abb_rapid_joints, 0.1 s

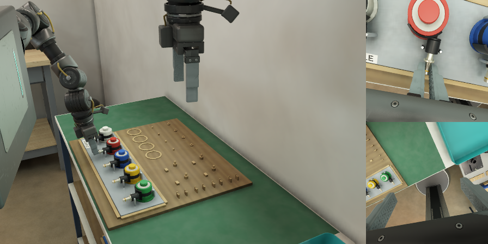R joints 151 -4 -135 103 -29 50 -160, 456 -30 1308, 0 0 -100, 0 -100 0, 110. L joints 67 93 -125 117 -25 -25 -67, 232 552 874, 17 4 -99, 25 -97 0, 9. Torso joints 873. Base. Camera 317 -689 1539, 18 89 -42, 98 -21 -1
T_ROB_R: MoveAbsJ [150.7,-3.6,-134.7,103.1,-28.5,49.5,-160.0], vmax, fine, tool0;
T_ROB_R: g_MoveTo 110.0;
T_ROB_L: MoveAbsJ [67.4,92.9,-125.1,116.7,-25.2,-25.5,-67.0], vmax, fine, tool0;
T_ROB_L: g_MoveTo 9.0;
Set_torso [872.8];
Set_base [0.0,0.0,0.0];

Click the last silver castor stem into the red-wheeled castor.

T_ROB_L: MoveAbsJ [67.5,92.9,-124.9,116.7,-25.5,-25.4,-66.8], vmax, fine, tool0;
T_ROB_L: g_MoveTo 0.3;
